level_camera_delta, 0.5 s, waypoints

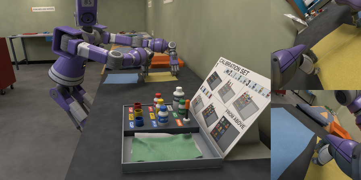R 55 464 1511, 0 100 1, -7 -1 100, 30, tips 15 34 124, 21 83 127, 4 75 125, -13 76 121. L 281 464 1562, 0 100 0, -7 0 100, 29, tips 15 -34 124, 21 -81 126, 4 -75 125, -12 -76 121. Base. Camera 480, -1 36 93, 100 3 0

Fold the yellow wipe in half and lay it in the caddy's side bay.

R501497498499500500496t500500500i500493499m500500500r500500500 L500496503500500500498t500500500i500505500m500500500r500500500 B500500500
